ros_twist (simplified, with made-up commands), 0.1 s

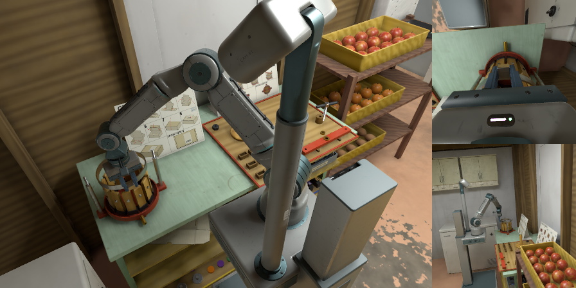R 389 402 198, -4 -3 -100, -4 100 -3, 25. Base. Camera -378 450 1005, 66 -33 -67, -49 -87 -5

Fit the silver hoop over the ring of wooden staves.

twist: {linear: {x: -0.001, y: -0.004, z: -0.060}, angular: {x: 0.00, y: 0.00, z: 0.00}}
gripper: {position: 0.000}
cmd_vel: {linear: {x: 0.000, y: 0.000}, angular: {z: 0.00}}
